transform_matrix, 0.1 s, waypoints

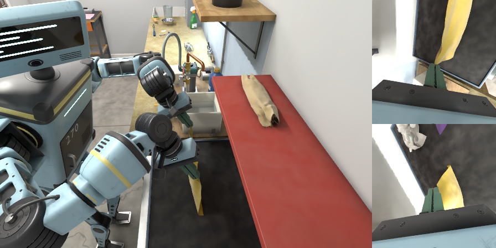R 584 -228 213, 51 -1 -86, -86 1 -51, 2. L 550 -10 218, 51 8 -85, -85 -12 -52, 2. Base. Camera 590 -599 746, -6 74 -67, 100 9 0
right matrix: -0.015 -0.860 0.510 0.584 -1.000 0.012 -0.009 -0.228 0.001 -0.510 -0.860 0.213; gripper: 0.002
left matrix: 0.142 -0.845 0.515 0.550 -0.990 -0.119 0.078 -0.010 -0.005 -0.521 -0.854 0.218; gripper: 0.002
base: 0.000 0.000 0.000

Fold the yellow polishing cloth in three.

right matrix: -0.014 -0.853 0.521 0.564 -1.000 0.013 -0.007 -0.231 -0.001 -0.521 -0.853 0.191; gripper: 0.000
left matrix: 0.143 -0.839 0.525 0.529 -0.990 -0.122 0.074 -0.014 0.002 -0.531 -0.848 0.196; gripper: 0.000
